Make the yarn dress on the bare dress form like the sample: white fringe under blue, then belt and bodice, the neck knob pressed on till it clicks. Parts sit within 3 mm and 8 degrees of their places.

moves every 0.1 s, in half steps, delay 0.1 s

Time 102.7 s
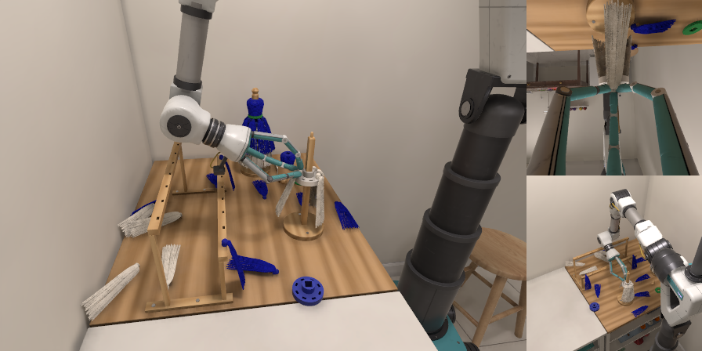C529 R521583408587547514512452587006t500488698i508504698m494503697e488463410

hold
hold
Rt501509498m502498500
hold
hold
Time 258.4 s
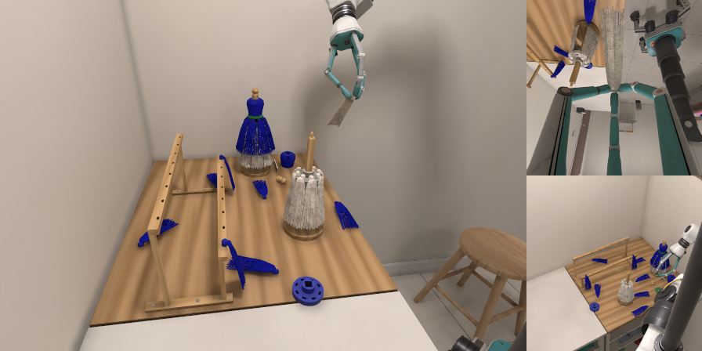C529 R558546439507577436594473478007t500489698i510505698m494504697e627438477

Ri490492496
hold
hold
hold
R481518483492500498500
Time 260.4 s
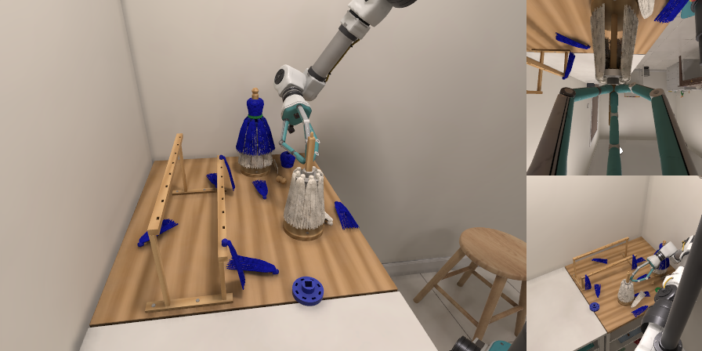C529 R527580416511546412590458490006t500490700i508505700m492504699e584482462

R510496510508500502500t500497500i503501500m497502500
R520498528518502504500t500500499i501500500m499500500
R532506544533504506500t500495500i505503500m495503500
R542516554546506508500t500491500i508505500m492505500
R547530551556506510500
R548540540559508510500
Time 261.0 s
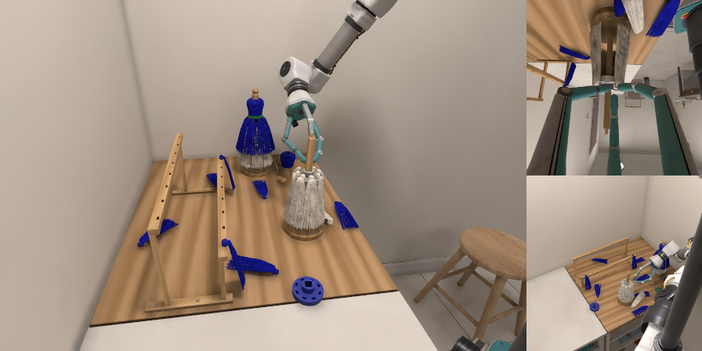C529 R531582423508558419591462482018t500484700i513508700m487508700e590475467

R544552525561508511500
R542560513562508513500
R538564506562508513500
R535564501560508512500
R529554498550508511500
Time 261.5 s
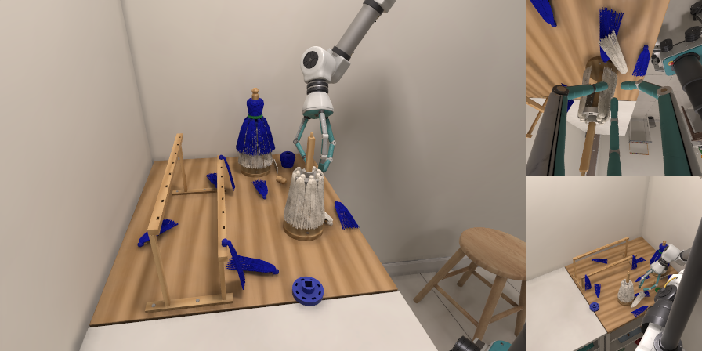C529 R539595430499586449592480465028t500480700i518510700m483510700e600463473

R521544497540506510500
R514528497526504509500
hold
hold
hold
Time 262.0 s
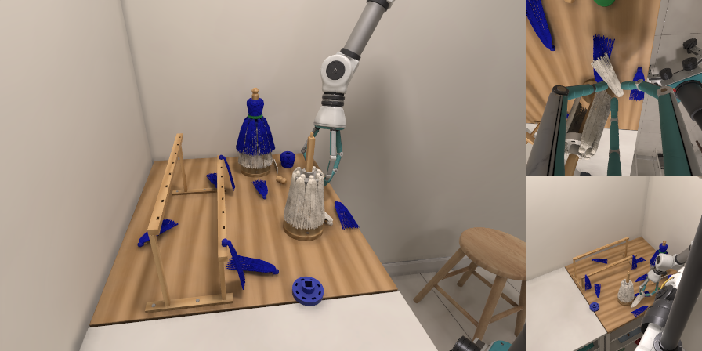C529 R542605432491596473591497458028t500480700i518510700m483510700e596460470

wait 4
R502496496
hold
hold
hold
R511500487506498506500t500504500i496498500m503498500
R519504477511494515500t500504499i496498499m504497499
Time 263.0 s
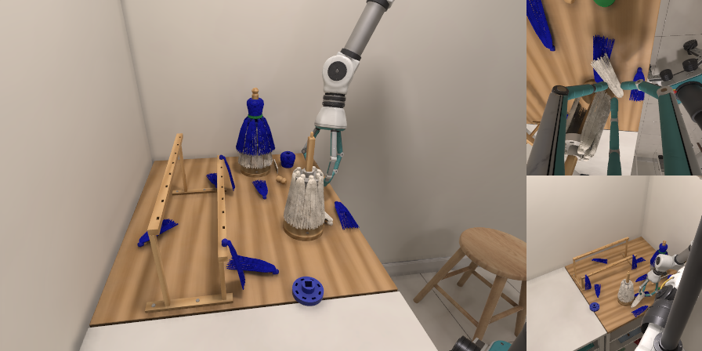C529 R542605432491596473591497458028t500480700i518510700m483510700e596460470

R525506472515492519500t500508498i491495497m509494497
R524504470514492520500t500501500i500499500m500499500
R522502474512494516500t500503499i497498499m503498499
R517502477510494513500t500498501i503502502m497502502
R514502480508496509500i501501501m499501501
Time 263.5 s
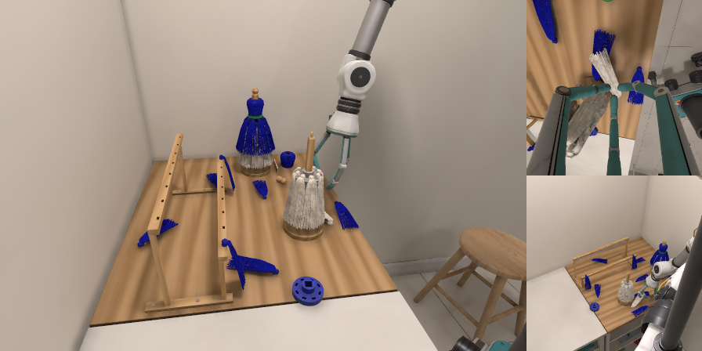C529 R546606428480596481592512463014t500486698i512507698m488506698e592455466

R512502481507496508500
R511500482507496508500
R512502481505496509500e454490459
R514502480506496510500e452492456
R515504478506496510500e449496451
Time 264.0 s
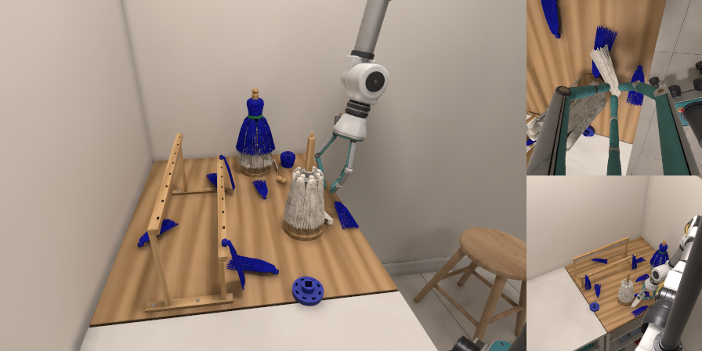C529 R547607426475596484592518466018t500485699i513508699m487507699e585452460

R518506476508496509500
R517506477509494511500
R520508475512494514500
R523510471514492517500
R527512466516492521500
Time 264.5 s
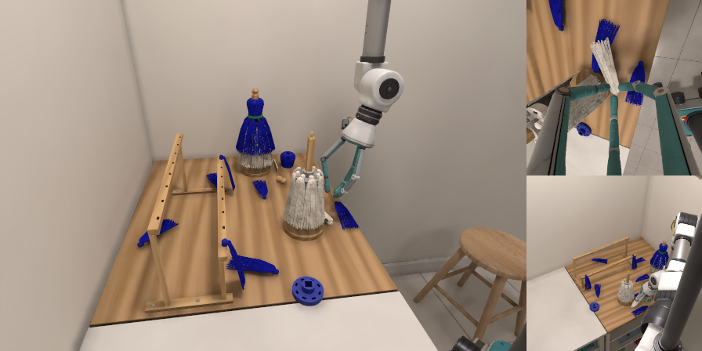C529 R549608422469594489592527471018t500485699i513508699m487507699e574451448

R528514464519490521500
R526516465520490523500e490566506
R524518466519490521500e509574532
R521518468518492520500e528584553
R517516474517492518500e541584564
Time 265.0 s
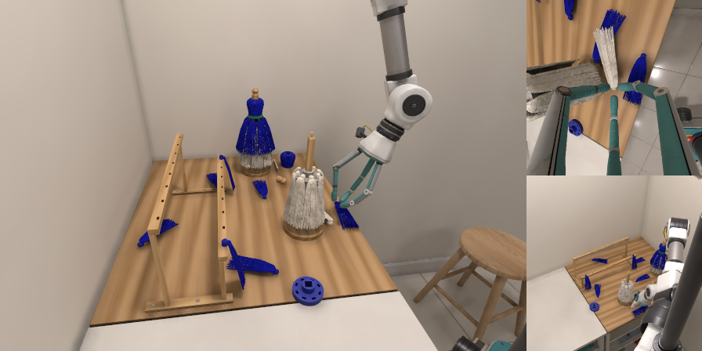C529 R553611415456590498588543481018t500485699i513508699m487507699e568460444

R512514477515494514500e551582570
R505510485513496511500e570576575
R503510489509496508500e604586598
R501510490508496509500e638600610
R500512491508496509500e641608595
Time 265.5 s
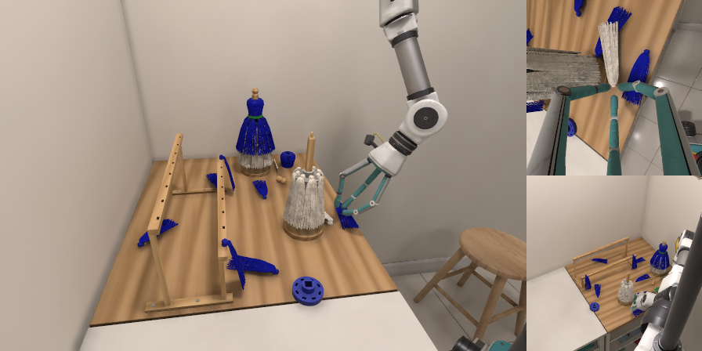C529 R554614412449586504585551488018t500485699i513508699m487507699e579476458

R500516488508496509500
R497518483508496507500
R496518481507496505500e551568513
R499514487505498504500e527542503
R501508493
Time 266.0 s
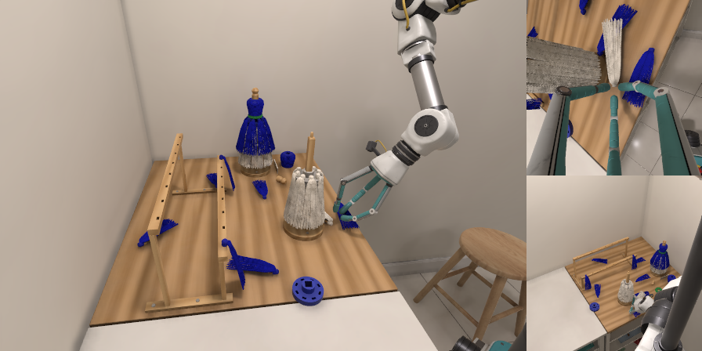C529 R553617410444583507583556493018t500485699i513508699m487507699e601495471

hold
hold
hold
hold
R491512500499496498500
R480526502
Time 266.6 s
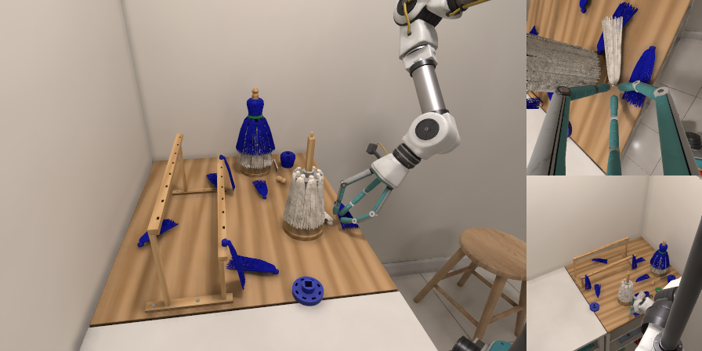C529 R553618410444582507582557494018t500485699i513508699m487507699e602498471

R474534503499496498500
R476532502
R482526501499498498500
R488518500t500502500i499499500m502499500
R493512499t500504499i495497498m505497498
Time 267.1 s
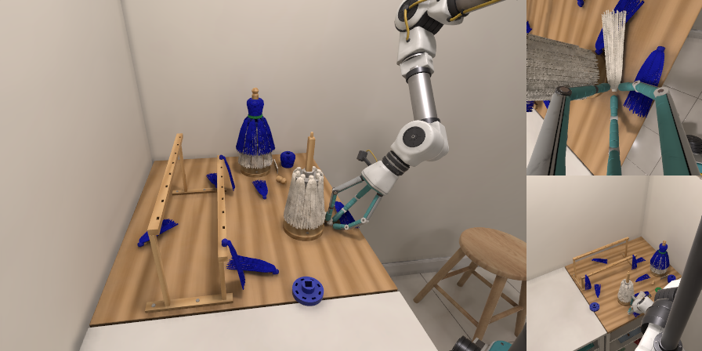C529 R548624410445583506583556495017t500485699i513508699m487507699e604502470

Rt500508497i490494496m510494496
R500504500t500510496i487493495m512493495
Rm509495497
Rt500507498i491495497m506498498
Rt500508498i490494497m506497498
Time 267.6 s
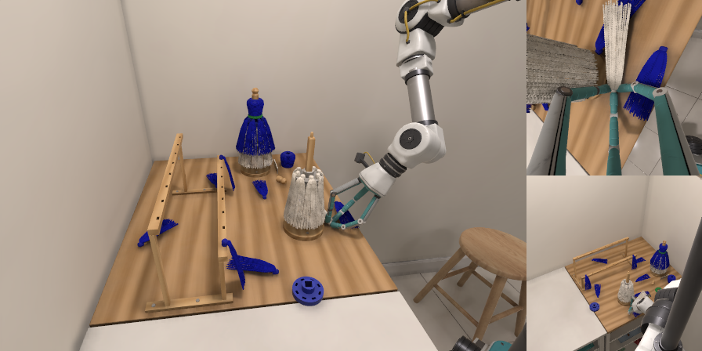C529 R547625411445583506583555495006t500489698i509505697m494503697e604503470

hold
R503498498
R506492499m507497498
R513484499
R522476502t500503499i494497498m502499499
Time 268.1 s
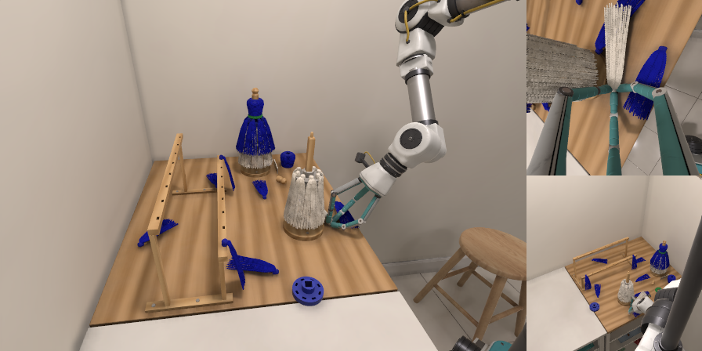C529 R548625411445583505583555495005t500490698i509505698m495503697e604503470

R526468501i494495498
R528460500
R523464501m503499499
hold
hold
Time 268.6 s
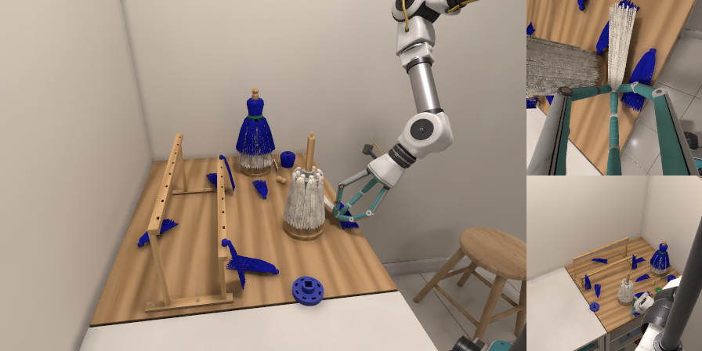C529 R552619411445583505583555495006t500489698i509506699m494503697e601496471

hold
R502496499
hold
Ri495493497
R501490497498500501500
R501478497496500498500e443444477
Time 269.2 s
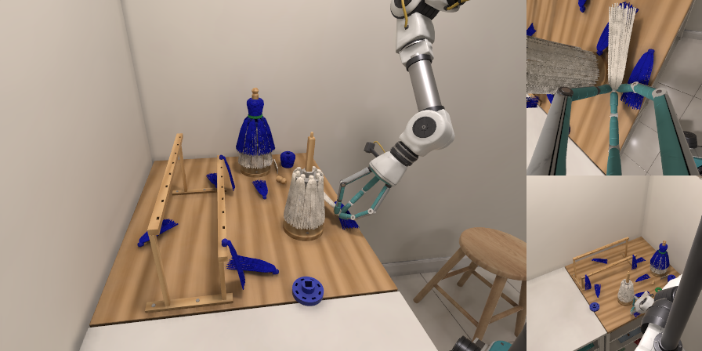C529 R553618411445583505583555495006t500489698i510506699m494503697e599494470

R500466496494498497500e402406452
R499458494492498493500e374380429
R497454495492498493500e383376415
R498452497493498492500e407386422
R499444498492498491500e429384428
